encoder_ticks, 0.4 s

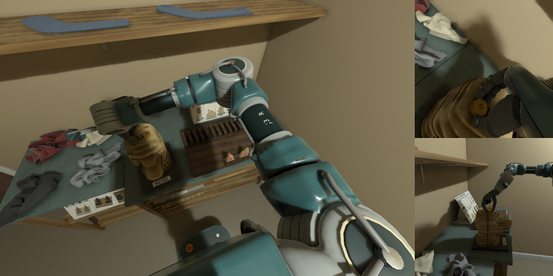R joints 93 8 -100 95 54 -75 86, 542 148 273, 0 0 -100, 99 15 0, 23, tips 12 25 124, 24 64 125, 7 63 125, -10 43 56, -22 42 51. Torso joints 808. Base. Head -20 53. Camera 123 -27 720, 56 -20 -80, -34 -94 0
3107,2141,909,3132,2668,1195,3028,23,12,25,124,24,64,125,7,63,125,-10,43,56,-22,42,51,808,0,0,2048,1819,2654

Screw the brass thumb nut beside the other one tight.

3103,2220,912,3128,2783,1439,2596,29,13,23,123,24,67,125,7,67,125,-11,43,56,-21,41,52,808,0,0,2048,1820,2654
